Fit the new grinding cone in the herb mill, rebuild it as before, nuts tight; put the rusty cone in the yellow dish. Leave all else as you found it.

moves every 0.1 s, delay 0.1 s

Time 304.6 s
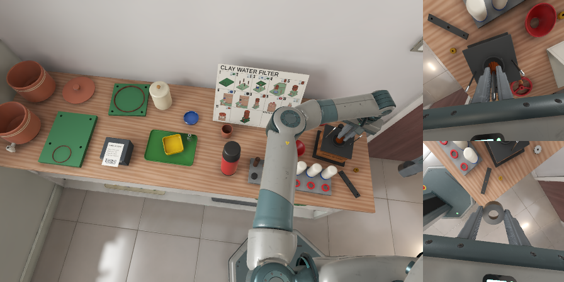C566 R668716318500600500581500559049e746658289 L637752364500600501407500538014e556679338

L499495497499432500500e502499499
L499495497499431500500e502500499
L500495497500442500500e502500499
L500496497500464500500e502500499
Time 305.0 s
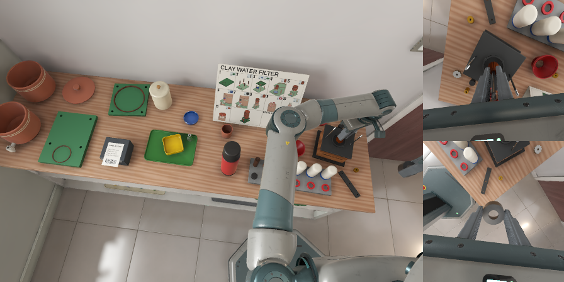C566 R668716318500600500581500559049e747658289 L637752364500600500410500456014e556679338

hold
hold
hold
hold
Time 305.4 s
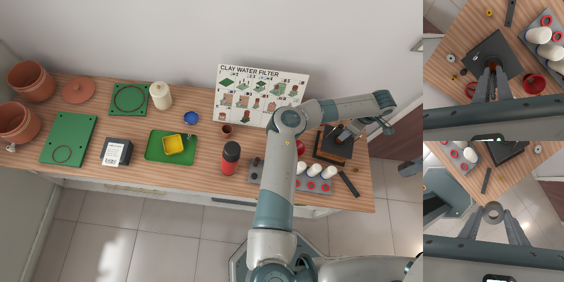C566 R668716318500600500581500559049e746658289 L637752364499600501429500430014e556678338

L499490497499500499500
L499482496
L499470497
L499462497
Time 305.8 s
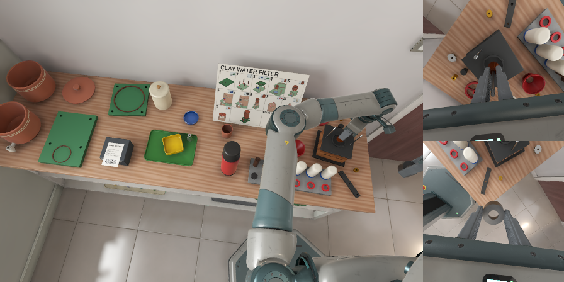C566 R668716318500600500581500559049e746658289 L637749364500600500429500430014e555678338

L500458497
L500454497
L500453497
L499454497
